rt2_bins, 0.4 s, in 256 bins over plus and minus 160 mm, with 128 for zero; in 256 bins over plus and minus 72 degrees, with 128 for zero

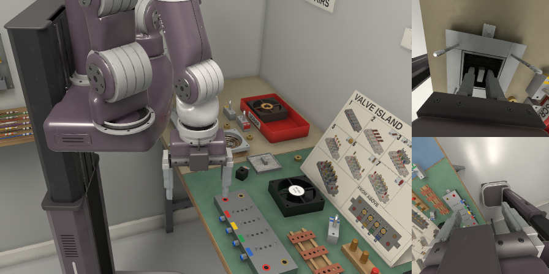R 217 -344 300, 1 0 -100, -100 -6 -1, 94. L 186 407 38, 0 0 -100, 94 34 1, 28. Base. Camera 216 -926 799, 2 84 -55, 100 -1 2

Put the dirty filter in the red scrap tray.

0 128 128 128 128 128 128 0 128 128 127 128 128 129 228 128 128 128
